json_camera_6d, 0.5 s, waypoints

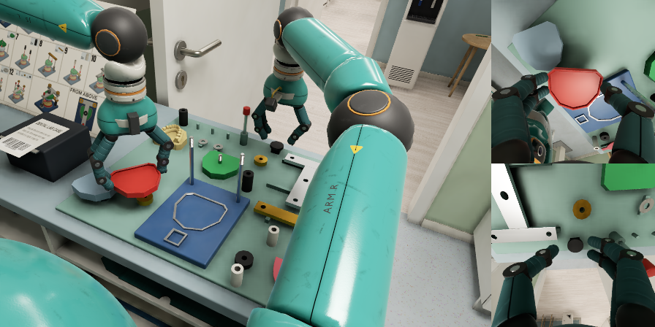R 73 -64 769, -6 74 67, -91 -32 28, 43, tips 0 -31 145, 12 30 147, -12 30 147. L -195 15 608, -11 80 59, 87 -21 45, 77, tips 0 50 145, 12 -44 147, -12 -45 147. Base. Camera 467, 8 -80 -60
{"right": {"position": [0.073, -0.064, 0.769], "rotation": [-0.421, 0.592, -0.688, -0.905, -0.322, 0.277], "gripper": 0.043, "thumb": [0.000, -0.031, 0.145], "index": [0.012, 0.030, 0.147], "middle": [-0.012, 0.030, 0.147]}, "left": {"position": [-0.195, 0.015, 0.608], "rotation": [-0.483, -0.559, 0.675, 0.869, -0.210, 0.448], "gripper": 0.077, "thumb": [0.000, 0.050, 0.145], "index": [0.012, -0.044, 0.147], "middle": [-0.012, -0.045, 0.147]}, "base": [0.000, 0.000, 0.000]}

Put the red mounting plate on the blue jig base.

{"right": {"position": [0.074, -0.064, 0.769], "rotation": [-0.421, 0.592, -0.687, -0.905, -0.323, 0.277], "gripper": 0.044, "thumb": [0.000, -0.031, 0.145], "index": [0.012, 0.030, 0.147], "middle": [-0.012, 0.030, 0.147]}, "left": {"position": [-0.098, 0.054, 0.602], "rotation": [0.331, -0.540, 0.774, 0.937, 0.284, -0.203], "gripper": 0.062, "thumb": [0.000, 0.040, 0.145], "index": [0.012, -0.037, 0.146], "middle": [-0.012, -0.037, 0.146]}, "base": [0.000, 0.000, 0.000]}
